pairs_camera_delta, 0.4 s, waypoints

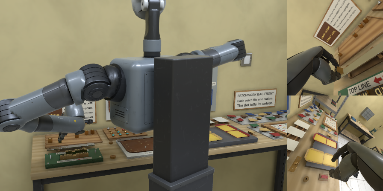R 219 21 1627, -1 98 21, 100 1 -3, 12, tips 16 26 123, 25 66 125, 6 44 75, -13 40 67. L -398 198 1444, -37 89 28, 45 43 -78, 5, tips 16 -31 123, 25 -60 125, 6 -45 64, -14 -43 56. Base. Camera 578, 0 -98 -21

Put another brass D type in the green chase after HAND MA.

R: position x=+0 y=+0 z=+0 grip=+1 thumb thumb_x=+0 thumb_y=+0 thumb_z=+0 index index_x=+0 index_y=+1 index_z=+0 middle middle_x=+0 middle_y=+0 middle_z=+0 ring ring_x=+0 ring_y=+0 ring_z=+0 | L: position x=+23 y=+32 z=-53 rotation rx=+0.9 ry=-8.5 rz=-1.7 grip=-5 thumb thumb_x=+2 thumb_y=-10 thumb_z=-2 index index_x=-1 index_y=+10 index_z=-3 middle middle_x=+0 middle_y=+0 middle_z=+0 ring ring_x=+0 ring_y=+0 ring_z=+0 | base forward=+0 left=+0 turn_left=+0.0
